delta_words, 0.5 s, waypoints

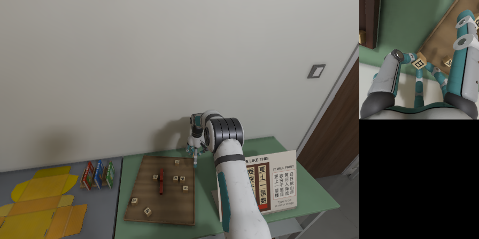R 99 781 730, 0 100 0, -92 0 40, 28, tips 0 -21 146, 102 -33 138, 13 18 146, -13 19 146, -102 -33 138. Base. Camera 876, 0 58 81, 100 0 0

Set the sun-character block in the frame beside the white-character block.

R right 160 up 4 away 9 ccw 25 close 15t500503499i501500499m499497499r501498499l500500500 B500500500
